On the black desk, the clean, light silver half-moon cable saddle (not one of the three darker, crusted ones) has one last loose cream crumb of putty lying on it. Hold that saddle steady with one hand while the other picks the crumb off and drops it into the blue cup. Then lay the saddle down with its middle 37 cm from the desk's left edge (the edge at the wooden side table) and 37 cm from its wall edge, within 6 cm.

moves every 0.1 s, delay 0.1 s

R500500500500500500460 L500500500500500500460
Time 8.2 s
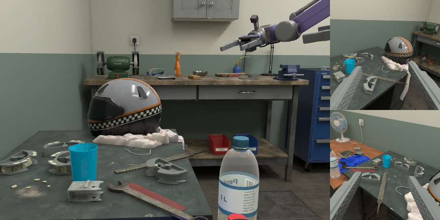C510 R563494543428526435433501574080e667437511 L575489407429514569566479572080e678437435

R495504496500499500460 L496503503500500500460
R487509490501498500460 L489507509499499499460
R478516483501497499462 L480512515497499498500
R471522477502496499500 L474516520496498498460
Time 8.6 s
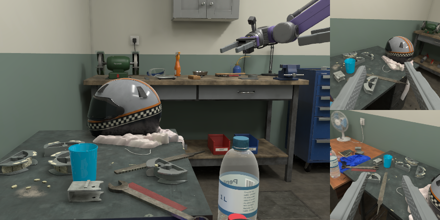C510 R558497539430527434431501573044e665437514 L570492410428516568565479573052e678437434

R467526473503494499500 L470520523495497497471
R465528471503493498500 L468522524495496496500
R464529470503492498500 L467523524494496496500
R464530469504491498500 L466524524493496496500
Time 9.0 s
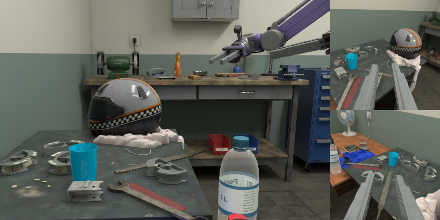C510 R545508528437530429425500566035e657438519 L558500419427523564561481577023e677437432

R465530469504491498500 L466524524492495496500
R465530470504491497500 L467524523492495495500
R466531470504490497500 L468525522492495495500
R467531470505490498500 L468526522492495495500
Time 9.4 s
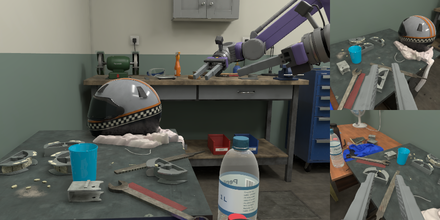C510 R528522513450537422415499553035e637446526 L542512430425536555554487583023e670437427

R467532470505490498500 L468527522492495495500
R467532470504490498500 L468527522492495495500
R468533470504491498500 L469528521492495496500
R469533469504491498500 L470529521493496496500
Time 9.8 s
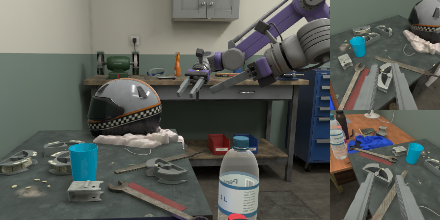C510 R514536499463544418408499540035e620456527 L528524440424547545547493588023e659439425

R470534469504492498500 L471530520494496496500
R471535470503493498500 L470531519494496496500
R472536470503493498500 L472532518494497497500
R474538470502494499500 L473534517495497497500
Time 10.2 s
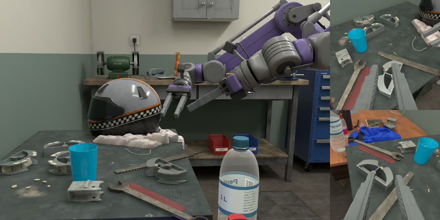C510 R501552486475549416404500529035e605472524 L515537448425555536542498591023e644445427

R478536472502497499500 L476533515
R483532476501499500500 L480529511
R489526482 L487523507
R494519488 L492517505
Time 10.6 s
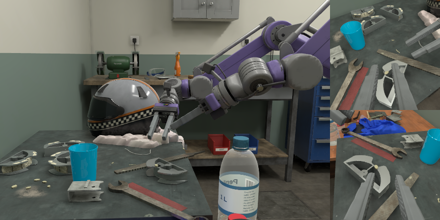C510 R494564476478550416403500526035e598483521 L507549453425557534541500591023e634451428

R497511494 L496510503
R499504498
hold
hold
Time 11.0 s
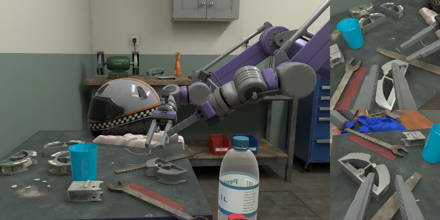C510 R493568474478550416403500526035e596487520 L505552454425557534541500591023e629454429

R500501499 L499501501
R499505497 L496507502
R498510494 L493515503
R497516490 L490523505
R496520487 L487528506
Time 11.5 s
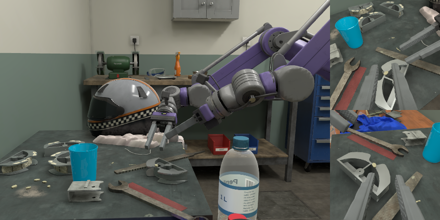C510 R493571472477550416403500526035e595490519 L503557454425557534541500591023e624458430

R497517489 L488524505
R498512493 L492517503
R499507496 L496511502
R499505497 L497507501
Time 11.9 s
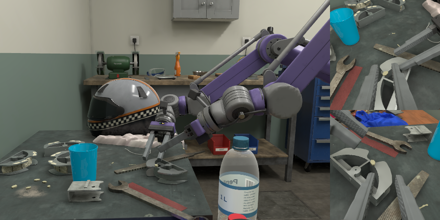C510 R492578468478550416403500526035e593495517 L499566456425557534541500591023e618464430

hold
L499501500
hold
hold
R500500500500500500465 L496510501
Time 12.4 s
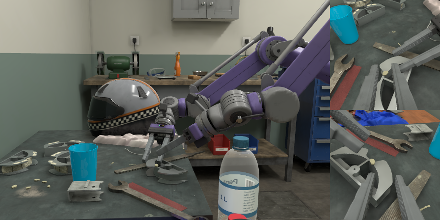C510 R491579467477550416403500526035e593496517 L498567457425557534541500591023e617465431

L491519502
L490520503
L492516503
L495512502
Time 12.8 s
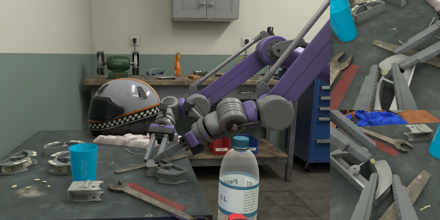C510 R491579467478550416403500526024e593495517 L495574458425557534541500591023e612471431

L497507501
L498503501
hold
L500500500
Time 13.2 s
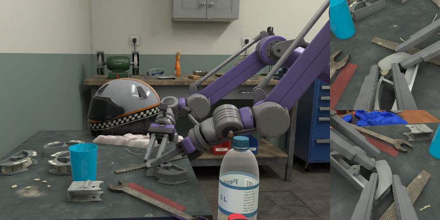C510 R491579467477550416403500526024e593496517 L494577458425557534541500591023e611473431

hold
L500500500500500500496
hold
L500500500500500500496
hold
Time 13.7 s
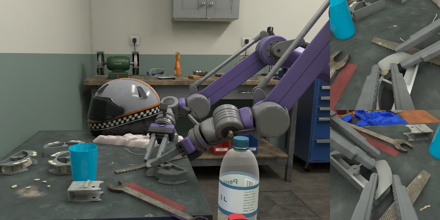C510 R491579467477550416403500526024e593496517 L494577458425557534541500591016e611473431

L500500500500500500496
hold
L500501500500500500497
hold
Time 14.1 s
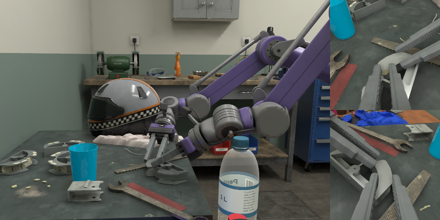C510 R491579467477550416403500526024e593496517 L494577458425557534541500591013e611473431

L500500500500500500497
hold
hold
L499493500
L497483499
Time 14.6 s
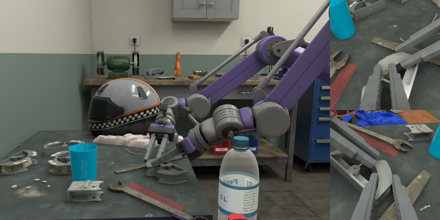C510 R491579467477550416403500526024e593496517 L494576458425557534541500591012e611472431

L491473498500499501500
L483466496500497502500
L471464494501496503500
L460468492502495505500
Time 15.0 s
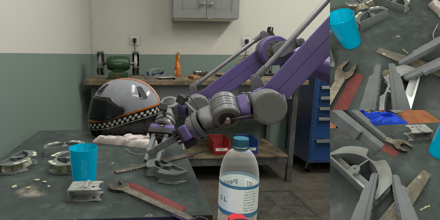C510 R491579467477550416403500526024e593496517 L490566457424556532539500592012e615468431

L452476490502494506500
L448484489502493507500
L447492488502493507500
L447498488502493507500
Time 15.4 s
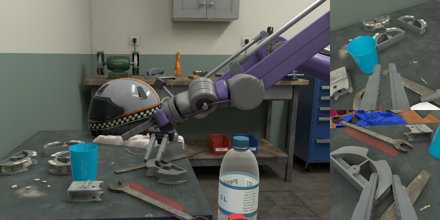C510 R491579467477550416403500526024e593496517 L468555452416548526530500595012e608477431

L453504490502494506500
L461507492502496504500
L472507494501497503500
L482505496
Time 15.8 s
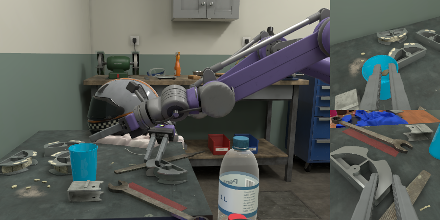C510 R491579467477550416403500526024e593496517 L449556448412542521523500597012e600494431

L491503499
hold
hold
hold
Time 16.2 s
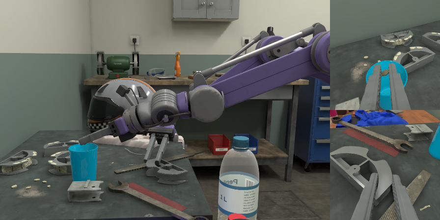C510 R491579467477550416403500526024e593496517 L446557447411541520522500598012e599497431

L500501500500500500520
hold
hold
hold
hold
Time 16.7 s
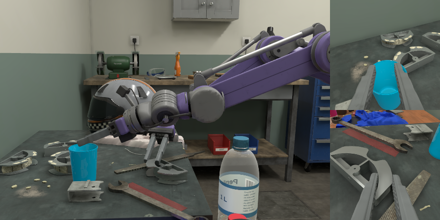C510 R491579467477550416403500526024e593496517 L446557447411541520522500598032e599497431

hold
hold
hold
R499494502500501500500 L504495499
R496486504500503500500 L509490497500501499500
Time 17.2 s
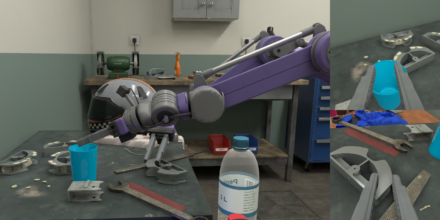C510 R491579467477550416403500526024e593495517 L446557447411541520522500598032e600496431

R491481510500508500500 L515486495
R487482516499512499500 L520485493499502498500
R484485520499515499500 L523484492499503496500
R482489522499517500500 L524484491499503496500
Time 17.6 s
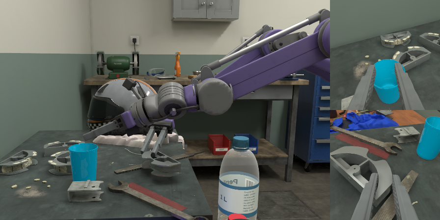C510 R487572472467550420408500538024e596488518 L453551445412543522524500597032e604484429

R482492522500518500500 L525485491499503496500
R483495521500518500500 L526487491498504496500
R484497520500518500500 L527489491498504495500
R484498520499518500500 L527490491499503495500
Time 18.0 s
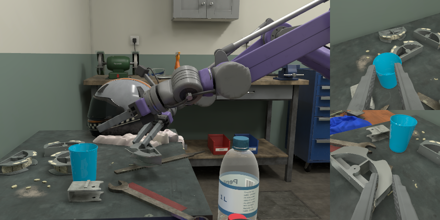C510 R479569481447550432421500561024e598483519 L464545441416549525529501596032e612472426

R484500520499518500500 L528490491499503496500
R484501521500518500500 L528492491499503497500
R485502521500518500500 L525494491499503497500
R485504521500518500500 L520494492499502497500
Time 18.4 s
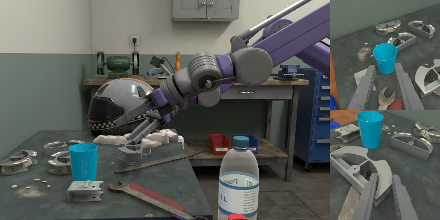C510 R472569490431550448440500580024e599481518 L476541438420554528533500594032e619463424

R484506523500518500500 L515496495
R483508523500518500500 L510498497
R485511521499515500500 L505499498
R488513517499512500500
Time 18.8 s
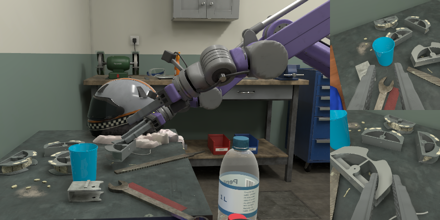C510 R465572500419550468463500593024e597484517 L482540436422556529535500594032e623460424

R493514512500508500500
R496513506500505500500
R498509502
R499506501
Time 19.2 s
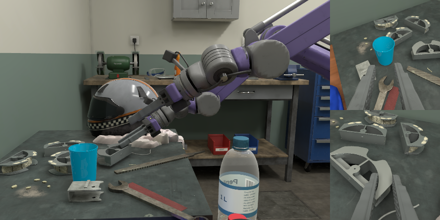C510 R462577504417550477473500596024e596488517 L482540435422556529535500594032e623460424

hold
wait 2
R500501500500500500511
hold
hold
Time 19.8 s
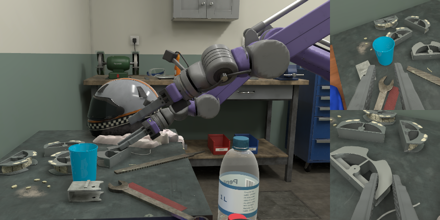C510 R461579504417550477474500596024e595489517 L482540435422556529535500594032e623460424

hold
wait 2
L500500500
hold
R501498500
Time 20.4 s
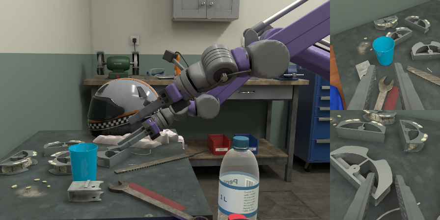C510 R461579504417550477474500596035e595489517 L482540435422556529535500594032e623460424

R505493501
R510485502
R518474505
R525466507500499499500
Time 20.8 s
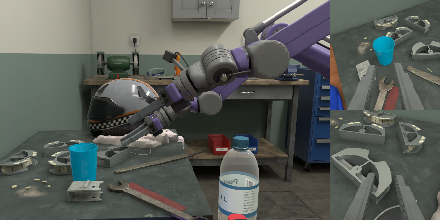C510 R466573506417550477474500596035e599482517 L482540435422556529535500594032e623460424

R532462509501497497500
R535462510501496495500
R530469509501496496500
R522478506501497498500
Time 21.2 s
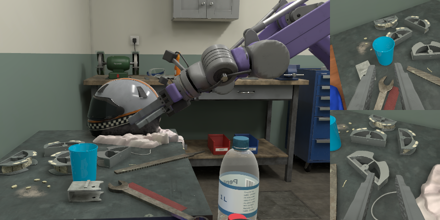C510 R478559509420555475470500595035e608468519 L482540435422556529535500594032e623460424

R511489504
hold
hold
hold
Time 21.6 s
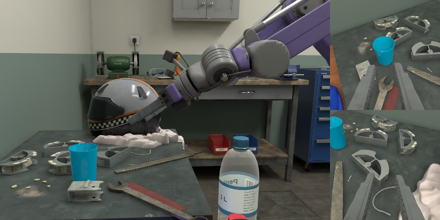C510 R482555511421555473468500595035e613462520 L482540435422556529535500594032e623460424

hold
hold
hold
hold
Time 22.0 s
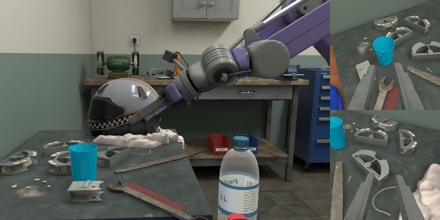C510 R482555511421555473468500595035e613462520 L482540435422556529535500594032e623460424

hold
hold
hold
hold
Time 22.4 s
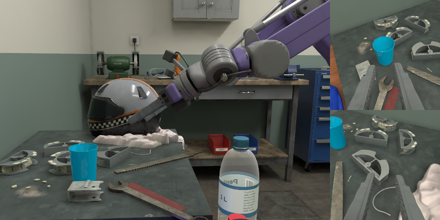C510 R482555511421555473468500595035e613462520 L482540435422556529535500594032e623460424

done
